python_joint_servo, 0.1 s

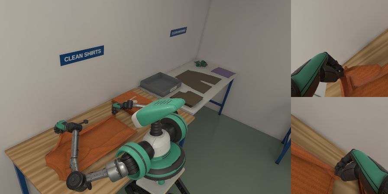R joints 76 56 -69 96 -142 50 -128, 674 -246 866, 28 4 -96, 96 0 28, 0, tips 15 38 125, 22 51 126, 6 49 126, -12 47 122, -28 49 109. L joints 62 48 -39 104 28 -67 37, 669 254 955, 38 8 -92, -92 2 -38, 0, tips 14 -41 125, 21 -54 127, 2 -50 127, -13 -47 122, -28 -49 109. Torso joints 182. Base. Camera -397 827 1964, 49 -70 -51, -77 -63 11
right.servo_j([1.332, 0.972, -1.202, 1.682, -2.472, 0.879, -2.230])
right.gripper.move(0.000)
right.move_thumb(0.015, 0.038, 0.125)
right.move_index(0.022, 0.051, 0.126)
right.move_middle(0.006, 0.049, 0.126)
right.move_ring(-0.012, 0.047, 0.122)
right.move_little(-0.028, 0.049, 0.109)
left.servo_j([1.078, 0.840, -0.674, 1.809, 0.497, -1.177, 0.648])
left.gripper.move(0.000)
left.move_thumb(0.014, -0.041, 0.125)
left.move_index(0.021, -0.054, 0.127)
left.move_middle(0.002, -0.050, 0.127)
left.move_ring(-0.013, -0.047, 0.122)
left.move_little(-0.028, -0.049, 0.109)
torso.move(0.182)
base.move(0.000, 0.000, 0.000)

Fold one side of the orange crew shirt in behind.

right.servo_j([1.311, 1.042, -1.189, 1.728, -2.485, 0.888, -2.187])
right.move_thumb(0.019, 0.072, 0.108)
right.move_index(0.019, 0.031, 0.116)
right.move_middle(0.005, 0.040, 0.121)
right.move_ring(-0.012, 0.048, 0.122)
right.move_little(-0.028, 0.050, 0.109)
left.servo_j([1.114, 0.770, -0.702, 1.761, 0.488, -1.168, 0.616])
left.gripper.move(0.001)
left.move_thumb(0.019, -0.075, 0.108)
left.move_index(0.019, -0.033, 0.117)
left.move_middle(0.005, -0.038, 0.120)
left.move_little(-0.028, -0.050, 0.109)
base.move(-0.001, -0.002, 0.037)
